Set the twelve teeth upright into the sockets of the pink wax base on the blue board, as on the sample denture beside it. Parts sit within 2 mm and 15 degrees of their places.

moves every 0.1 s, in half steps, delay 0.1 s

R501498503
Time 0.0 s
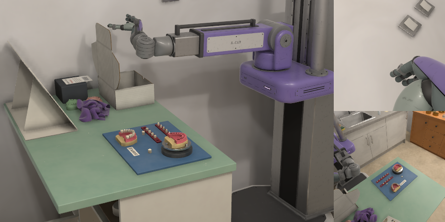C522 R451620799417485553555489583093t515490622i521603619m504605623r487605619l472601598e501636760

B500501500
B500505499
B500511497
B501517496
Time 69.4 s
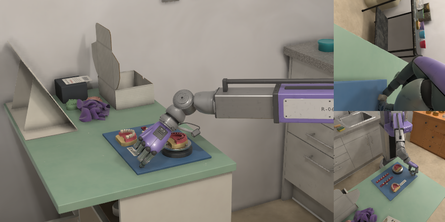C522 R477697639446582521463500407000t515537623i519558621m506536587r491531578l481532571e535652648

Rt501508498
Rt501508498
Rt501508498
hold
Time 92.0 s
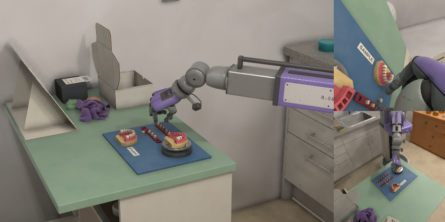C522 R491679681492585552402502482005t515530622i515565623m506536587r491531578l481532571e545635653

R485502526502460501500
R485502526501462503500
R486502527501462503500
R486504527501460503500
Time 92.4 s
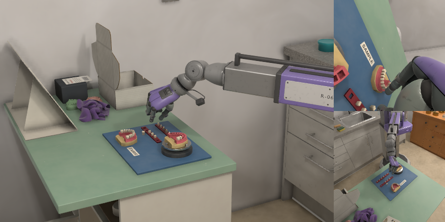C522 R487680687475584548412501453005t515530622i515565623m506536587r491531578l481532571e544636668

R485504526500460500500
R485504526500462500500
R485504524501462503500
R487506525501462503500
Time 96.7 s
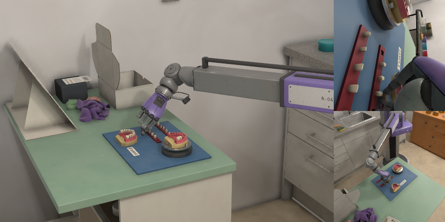C522 R476697702443582508486500401000t515539623i518561622m506537587r491531578l481532571e525652711

R501496498
R501494498
R500492500
R502488501
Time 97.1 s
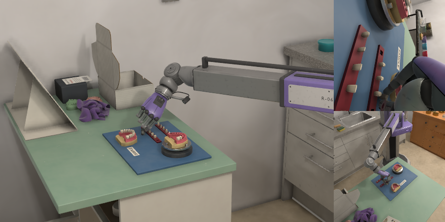C522 R476697702443582508486500401000t515539623i518561622m506537588r491531578l481532571e525652711

R503482499
R503478499
R501482498
R500490500
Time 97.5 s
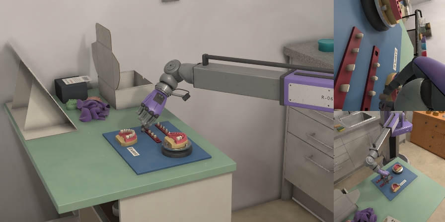C522 R476693702443582508486500401000t515539623i518561622m506537588r491531578l481532571e525649711

hold
hold
R503496499
hold
hold
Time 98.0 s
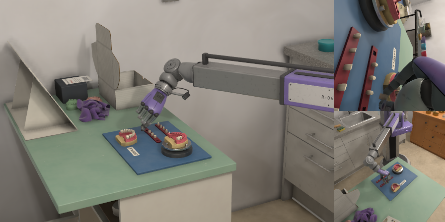C522 R476693702443582508486500401000t515539623i518561622m506537588r491531578l481532571e525649711

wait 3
R503488499
R503476497
R506464494
R510456489500498500500
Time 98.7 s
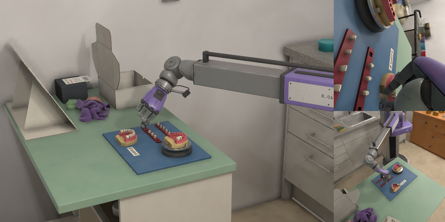C522 R476689701443582508486500401000t515539623i518561622m506537588r491531578l481532571e525645710

R521454476501496498500
R533456461503494499500
R547464442503492499500
R555470432503490497500
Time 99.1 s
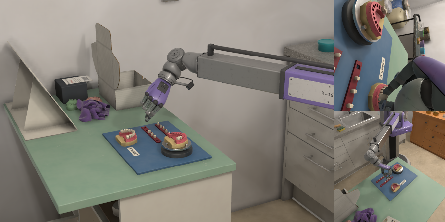C522 R482681694444582507490502401000t515539623i518561622m506537588r491531578l481532571e531637704

R559480427503490497500
R559488427501490496500
R556494435501492496500
R549498443501492496500
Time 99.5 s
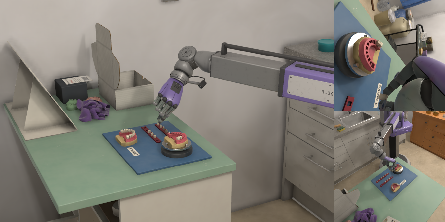C522 R493678681445583505496503400000t515539623i518561622m506537588r491531578l481532571e538635694

R539506454501492498500
R528512467501494498500
R515516482501496498500
R506518494
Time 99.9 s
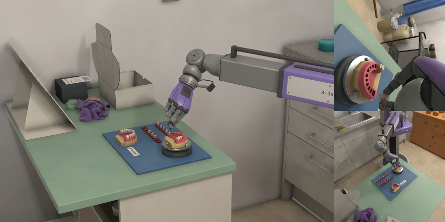C522 R500680673446584504500505400000t515539623i518561622m506537588r491531578l481532571e545635685

R501512498
hold
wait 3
R502500501
hold
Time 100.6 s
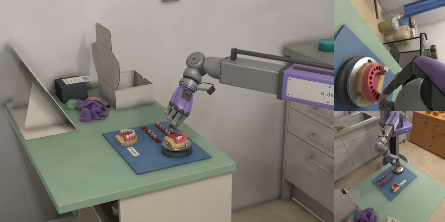C522 R500682672446584503501505400000t515539623i518561622m506537588r491531578l481532571e545637685

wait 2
R500500500
R500502500
R500504500
R502504501
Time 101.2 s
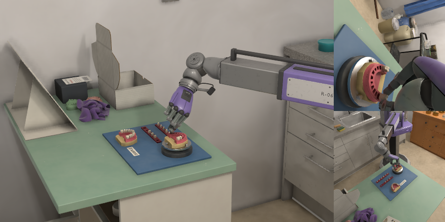C522 R500683672446584503501505400000t515539623i518561622m506537588r491531578l481532571e545638685

R503504499
R503502499
hold
R500500500
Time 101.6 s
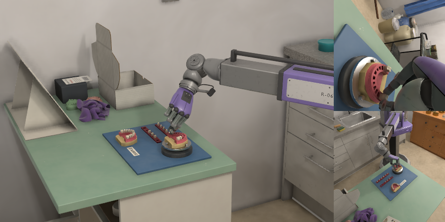C522 R500684672446584503501505400000t515539623i518561622m506537588r491531578l481532571e545639685

hold
hold
R500496500
R500494500
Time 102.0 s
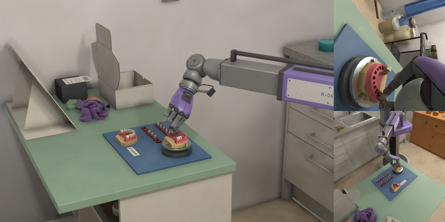C522 R500684672446584503501505400000t514539623i518561622m506537588r491531578l481532571e545639685

R502492501
R502490501
hold
hold
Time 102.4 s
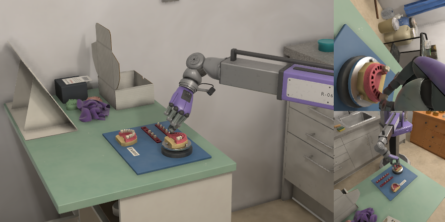C522 R500682672446584503501505400000t514539623i518561622m506537588r491531578l481532571e545637685

hold
R501502498499498502500
R501504498497496503500
R503504499
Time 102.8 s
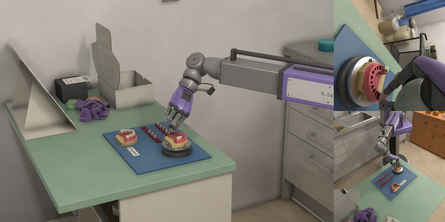C522 R500683672446584502502504400000t514539623i518561622m506537588r491531578l481532571e545638685

R502504501
R500504500
R500504500
hold
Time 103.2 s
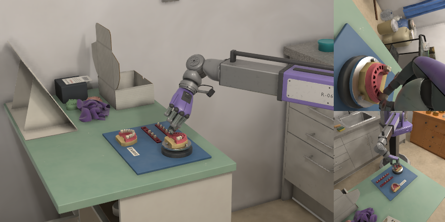C522 R500684672445584501503503400000t515539623i518561622m506537588r491531578l481532571e545639686

hold
hold
hold
R503500499
hold
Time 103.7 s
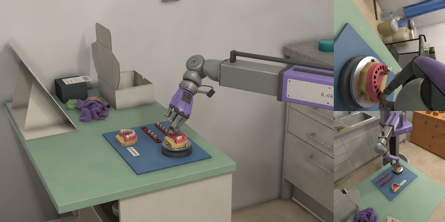C522 R500684672445584501503503400000t515539623i518561622m506537588r491531578l481532571e545640685

hold
hold
Rt499497499i499502500
Rt500498499
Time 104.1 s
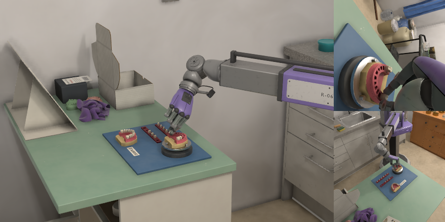C522 R500684672445584501503503400000t515539623i518561622m506537588r491531578l481532571e545640685

hold
Rt499495500i499502500
Ri501502500
Rt498495500i501503501
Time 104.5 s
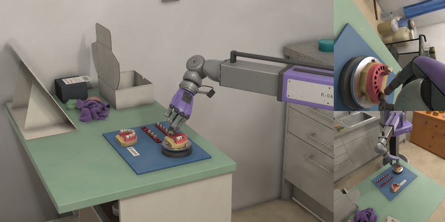C522 R500684672445584501503503400001t514534622i517564622m506536587r491531578l481532571e545640685

Ri501501501
Ri501501500
Ri501502500
hold
Ri501502500
Ri501502500
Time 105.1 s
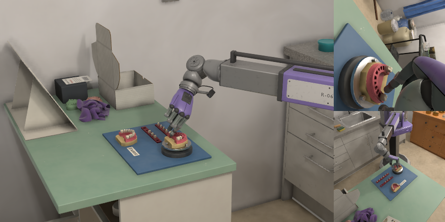C522 R500684672445584501503503400005t513532622i519567623m506536587r491531578l481532571e545640685

Ri501502500
R500492500t503499500i496497500
R500482500t502499500i495497500
R500476500500504500500t502499500i496497500
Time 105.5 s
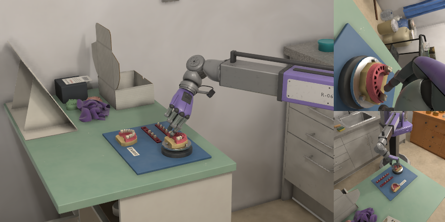C522 R500684672445584501503503400006t514531622i517568623m506536587r491531578l481532571e545639685

R499478502500510500500t501503499i499498500m500500499l501500500
R498486506500518500500t501500500i500498500
R495492509499524502500t500499500
R492496512499530502500
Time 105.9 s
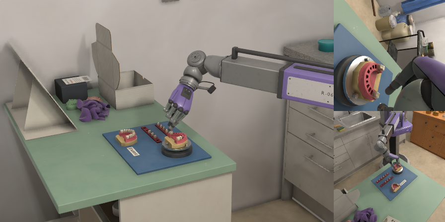C522 R500680673446584505496503400004t515532622i515565623m506536587r491531578l482532570e546636685

R488498515499534502500t500499500
R486498516499536502500
R486500516499538502500
R485500518499538502500
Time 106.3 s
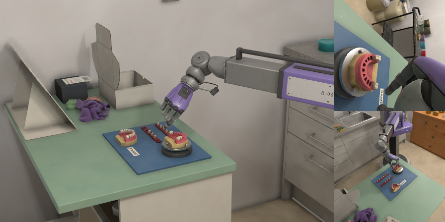C522 R497680676448584517473502404005t515531622i515565623m506536586r491531578l482532570e549636682

R485502518501538503500
R485502520501538503500
R485502520501538503500
R485504520499538502500
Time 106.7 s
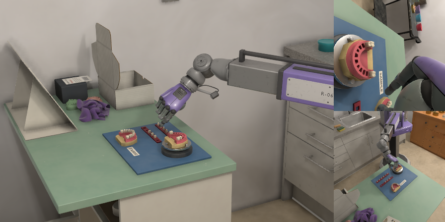C522 R494680681453583530448502415005t515531622i515565623m506536586r491531578l482532570e551637678

R483506519501538503500
R483506519501538503500
R483508518501538503500
R485510518502538501500
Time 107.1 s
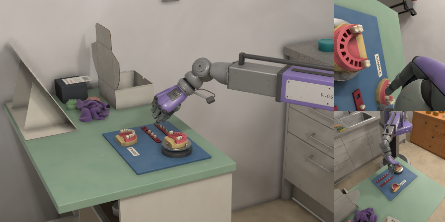C522 R490682686462583542427501432005t515531622i515565623m506536586r491531578l482532570e549639674

R485512518502538501500
R487514514501536503500
R487516512501532503500
R490520509502526501500
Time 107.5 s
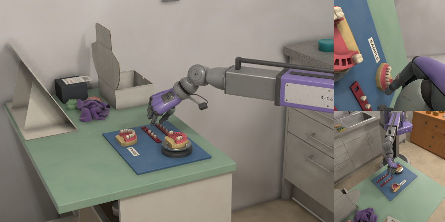C522 R487685690475582551410500456005t515531622i515565623m506536586r491531578l482532570e545642668

R494526506502520501500
R499528504500514500500
R499528502500508500500
R500520500
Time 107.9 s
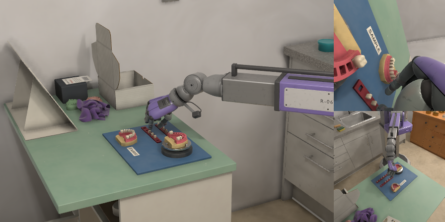C522 R486691692482582554405500468005t515531622i515565623m506536586r491531578l482532570e543647665

hold
R503500499
hold
hold
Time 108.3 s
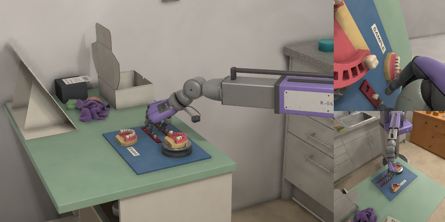C522 R486693691482582555405500469005t515531622i515565623m506536586r491531578l482532570e543648665

hold
R502506501
R502512501
R502516501
R500516500
R500512500
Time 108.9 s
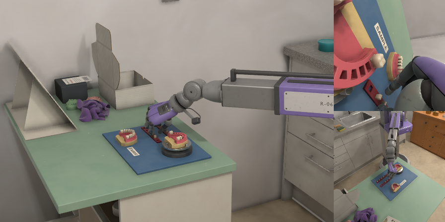C522 R486695692482582555405500469005t515531622i515565623m506536586r491531578l482532570e543651665

R502508501
hold
hold
R501498498
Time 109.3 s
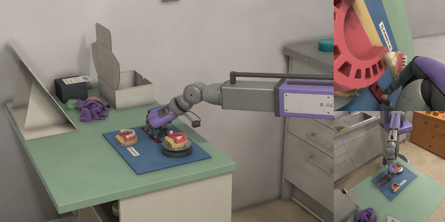C522 R486697692482582555405500469005t515531622i515565623m506536586r491531578l482532570e543652665

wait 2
Rt500504500i502496499
hold
Rt500504500i501496499
Rt500505500i501496499
